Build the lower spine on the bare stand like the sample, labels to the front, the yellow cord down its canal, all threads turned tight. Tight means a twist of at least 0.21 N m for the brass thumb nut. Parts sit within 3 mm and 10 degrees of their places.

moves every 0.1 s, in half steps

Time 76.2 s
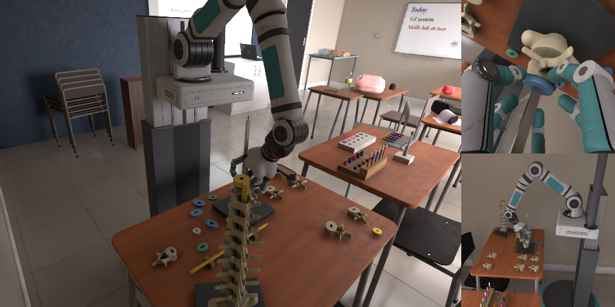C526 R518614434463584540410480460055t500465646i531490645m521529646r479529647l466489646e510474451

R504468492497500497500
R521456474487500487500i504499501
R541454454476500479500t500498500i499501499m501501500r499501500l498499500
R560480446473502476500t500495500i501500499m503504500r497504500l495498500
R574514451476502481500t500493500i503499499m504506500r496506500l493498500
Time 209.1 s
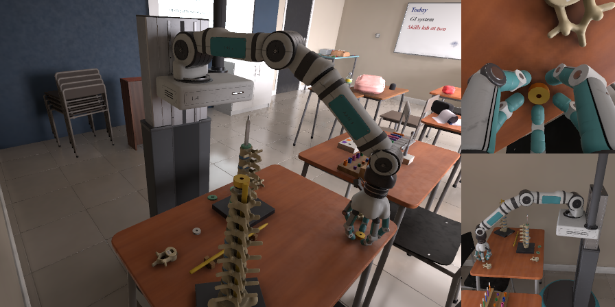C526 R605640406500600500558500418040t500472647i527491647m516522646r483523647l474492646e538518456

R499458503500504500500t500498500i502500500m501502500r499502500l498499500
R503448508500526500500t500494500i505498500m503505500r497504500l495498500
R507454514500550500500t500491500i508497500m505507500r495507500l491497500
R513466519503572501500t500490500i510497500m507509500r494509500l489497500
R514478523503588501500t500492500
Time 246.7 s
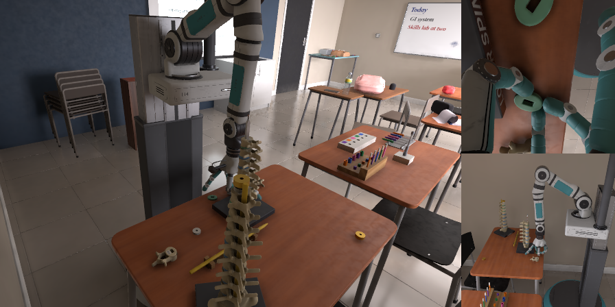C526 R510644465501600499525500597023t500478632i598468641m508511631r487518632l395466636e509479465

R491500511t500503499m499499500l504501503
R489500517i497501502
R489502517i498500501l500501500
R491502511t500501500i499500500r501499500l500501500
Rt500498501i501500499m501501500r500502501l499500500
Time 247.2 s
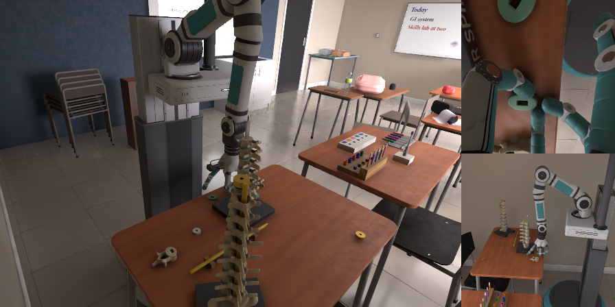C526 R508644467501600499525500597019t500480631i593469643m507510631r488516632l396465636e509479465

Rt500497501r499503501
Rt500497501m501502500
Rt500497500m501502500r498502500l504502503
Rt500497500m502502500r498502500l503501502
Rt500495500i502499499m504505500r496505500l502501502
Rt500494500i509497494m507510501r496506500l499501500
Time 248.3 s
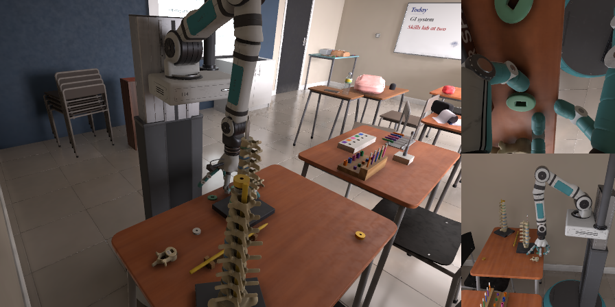C526 R508644468500600500525500597043t500470633i610464632m517523632r483524632l391465633e510479465

R498496501t500502499i500500501m499498499r502497499l498499498
R502496499t500501500i502499499m501501500r500499500l496498496
R507498496t500501500
R511498494
R513498494l499500499
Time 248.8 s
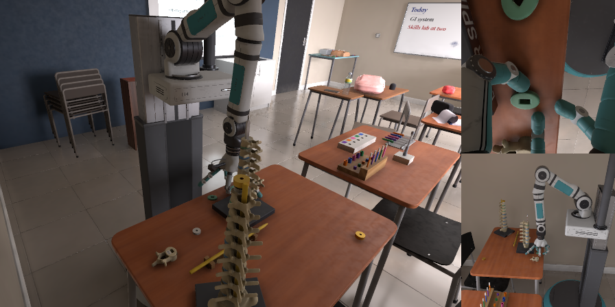C526 R509643467500600500525500597042t500471632i612463629m517524632r483523632l387463629e510479466

R509500495
hold
hold
R497498499t500501500
R502498495500508500500m500499500
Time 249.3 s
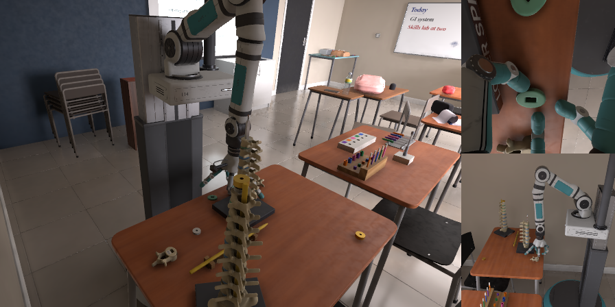C526 R511644466500600500525500597042t500471632i613463629m517524633r483523632l389464631e510479466

R506498492500514500500t500503499i497501503m498498499r501498499l500499500
R502500493500512500500t500501500i500501500m499500500r500500501l498499498
Rt500502499i498501502m499498499r501499499l499500499
R498500501t500499501i501500499m500499501r501500501l499500498
Rl499500499
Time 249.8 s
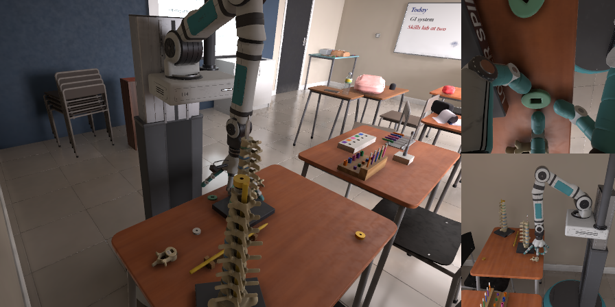C526 R512644465500600500532500595039t500473632i612464630m516522632r484523632l389464630e510479466

Rt500502501m498498501r502498501
Rt500505500m497496500r503496500
Rm497496500r503496500
Rt500505500m497496500r503496500
Rt500504500m497496500r503496500
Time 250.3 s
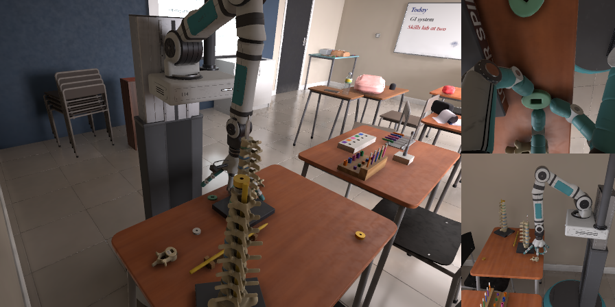C526 R512644465500600500532500595028t500478633i612464629m513518633r487518633l387463629e510479466

Rt500502500m498498500r503496500
Rt500498500m500500499r501498500
Rt500502498i499500501m499498498r501499498l502500501
Rt500504497i495501504m498497497r501498497l506502505
Rt500504498i494502505m498497499r501499499l506502505
Ri494502505l506502505
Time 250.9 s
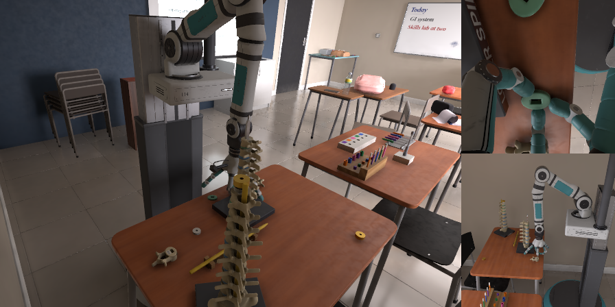C526 R512644465500600500532500595026t500479632i609465632m513517632r488517632l391465632e510479466

Ri494502505l506502505
R498496501i494502505r501498499l506502505
R498488501i494502504m498497498r501498498l506502505
R498476501i494502504l506502504
R496460501i495502503l506502504
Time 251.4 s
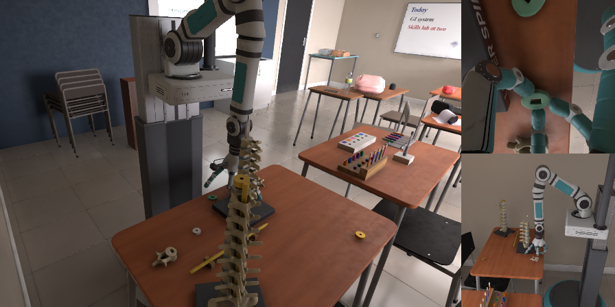C526 R512641465500600500532500595026t500479632i600468639m513517633r488517632l398467638e509477467

R496452501i495502503l505502503
R497450499i496501503l506502504
R497462499i496501502
hold
R498496501
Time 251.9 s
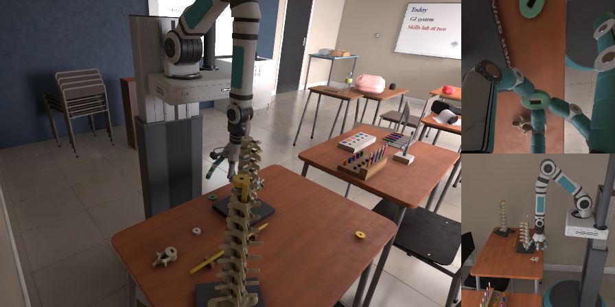C526 R512631465500600500532500595026t500479632i594470643m513517633r488517632l405469643e504468472

hold
hold
R512482504500508500500
R530464507499518498500
R551438508500532500500
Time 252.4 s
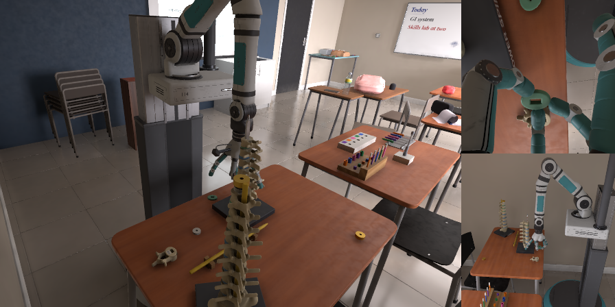C526 R515628465500600500538500593026t500479632i593470643m513517633r488517632l406470643e504464476

R564416508500542500500
R565396503500548500500
R554386496500552500500
R540378486502554499500
R526376478502554499500
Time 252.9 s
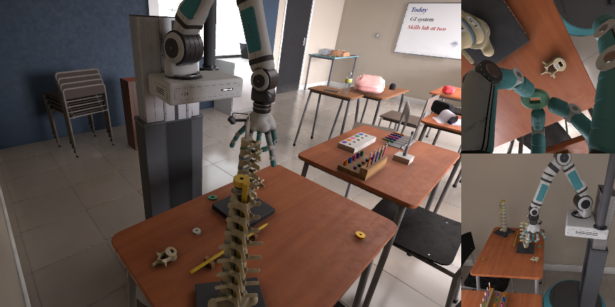C526 R530600465500600500574500567025t500479632i593470643m512516632r488516632l406470643e492448495

R514374472502552499500
R506374468500552500500
R498376463500552500500
R491380455500554500500
R470394438502560499500
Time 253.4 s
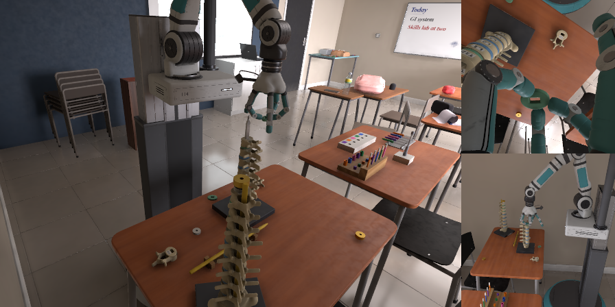C526 R532567456500600500597500524025t500479632i593470643m512516632r488516632l406470643e472439508

R451414424503562501500
R436446418501556502500
R435474423499548503500t500503498m498499499r502497499l501500500
R450502445500532500500
R471518470500516500500
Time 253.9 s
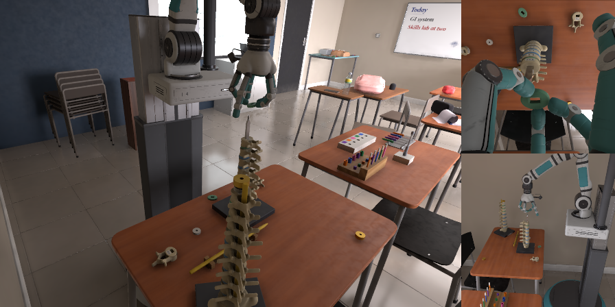C526 R518555438500600501597500477025t500479632i593470643m512516632r488516632l407470643e467439507

R486516490
Ri503499499m499500500r501498498l497499498
R498498501498500501500i504499498l496499498
R498498501i504499498l495499498
Rt500502499i503499498l496499498
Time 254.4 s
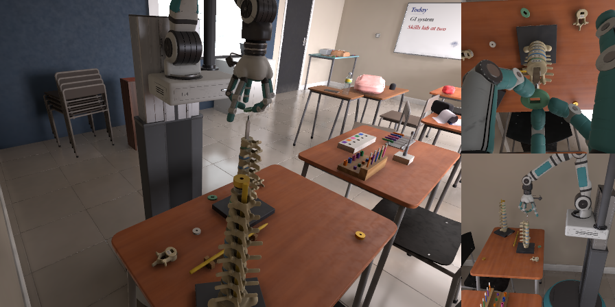C526 R517557436500600500597500475025t500479632i597469641m512516632r488517632l403469641e468439506

R498500501501500502500
R500504500503504514500
R502508499506510523500
R502512499505508520500
R500514500501504510500
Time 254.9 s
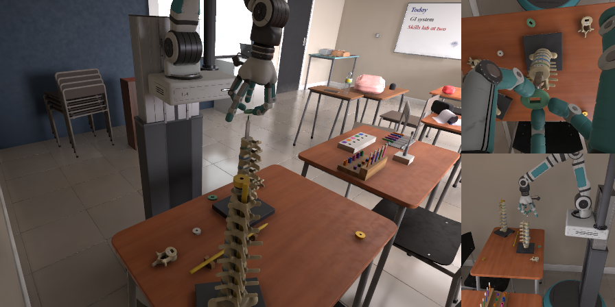C526 R517559436488599503595513470025t500479632i599468640m512516632r488516632l401468640e473441501

R496512501
R494508502
R496504501500500500500
hold
hold
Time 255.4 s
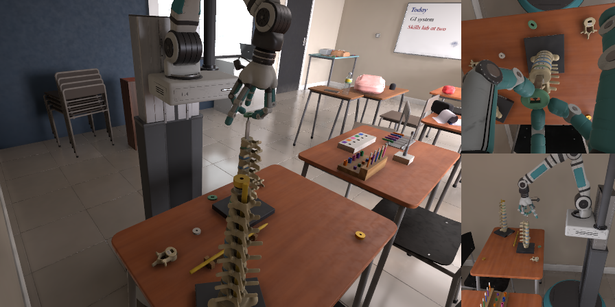C526 R517561436486599503594515470025t500479633i599468640m512517632r488516632l401468640e474441500

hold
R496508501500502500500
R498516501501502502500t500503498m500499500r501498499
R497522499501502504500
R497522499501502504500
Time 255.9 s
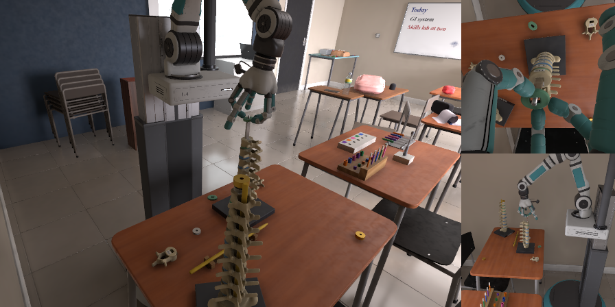C526 R517565436484599504593517468025t500479632i599468640m512516633r488516631l401468640e476442498

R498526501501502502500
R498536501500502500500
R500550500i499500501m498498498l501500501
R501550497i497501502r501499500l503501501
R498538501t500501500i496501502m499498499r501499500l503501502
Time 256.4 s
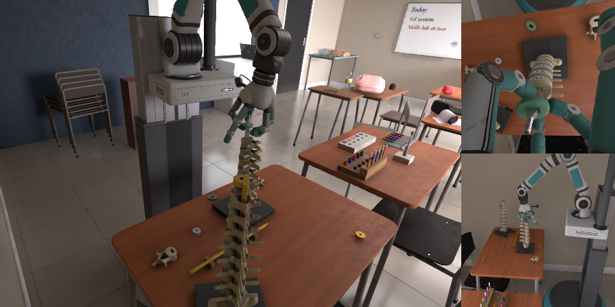C526 R517575436483598505593517467020t500482631i597468641m511515631r489515631l403469641e480445493

R497526503l501500501
R496512501t500498501i503499498m501502501r499502501l496498497
Rt500492501i511496493m505507501r495507501l489496492
Rt500488502i513496491m507510502r493510502l489496492
Ri512496491m506508501r494508501l488496490
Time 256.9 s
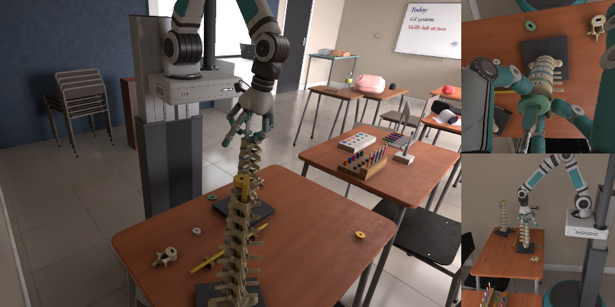C526 R517578436483599505593517467037t500473632i606466635m515521632r485521632l393465634e481446491

Ri509497493
hold
Rl496499496
Rl496499496
hold
Ri502499498
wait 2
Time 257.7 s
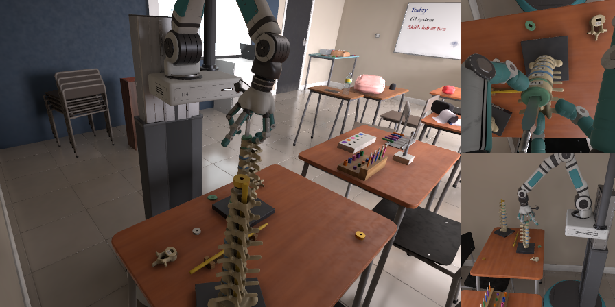C526 R517578436484599505593517467044t500470633i612463629m518524633r482524633l391465633e481446491

R498482501i501500499
R498464501
R496456501
R496460501
R498476501
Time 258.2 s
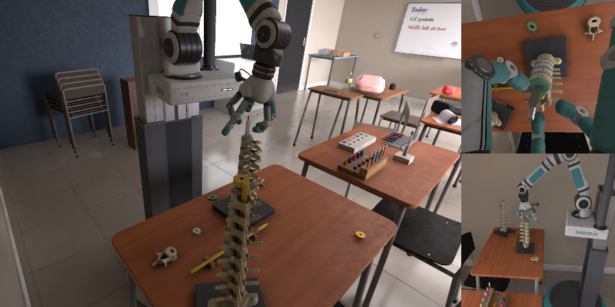C526 R517569436484599504593517467044t500470633i611464631m518524633r482524633l391465633e478443495

R498492501
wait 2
Rl498499498
Rt500493506i498501501m504506506r496506506l501500501
Rt500476514i490503508m515521515r485521515l509503507
Rt500457515i481506513m525535515r475535515l517506511
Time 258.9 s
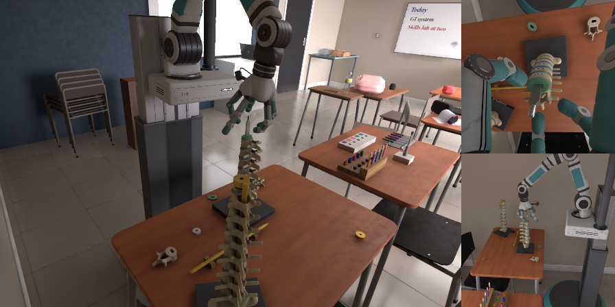C526 R517569436483599505593517467060t500462640i606465635m522531640r478531640l394465635e478443495

Rt500452508i480507512m530540508r471541508l520507512
Rt500468501i487504506m520527500r480527500l515505507
Rt500481497i495502501m512516497r488516497
Ri499500499
Rt500495499r497504499
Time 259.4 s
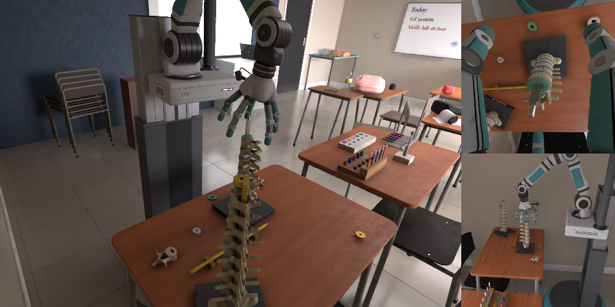C526 R517569436483599505593517467158t500412647i585472647m552571647r448571647l414472646e478443495

hold
Rt500504500i498501500m499499500r501499500l502501501
R503498508498506501500t500509500i495502500m497496500r504495500l506502501
R508498516498516501500t500511500i492503500m495494500r505493500l509503501
R514498529496526499500t500510500i491503500m494492500r506492500l511503500
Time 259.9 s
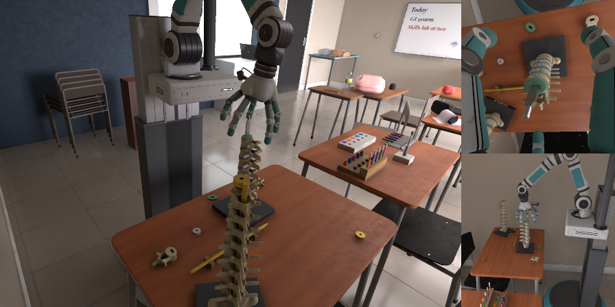C526 R518569438483598505591517462150t500418647i580474647m550568647r451568647l420474647e478443496

R521498537493536498500t500508499i491503499m494492499r506492499l510503499
R529496549493546498500i491503499m494492499r506491499l509503499
R534498556493554498500t500504500i491503500m494492500r506491500l509503500
R538498561491560499500t500505500i490503500m494491500r506491500l509503500
R538500563491562499500t500506500i489503500m493491500r507491500l510503500
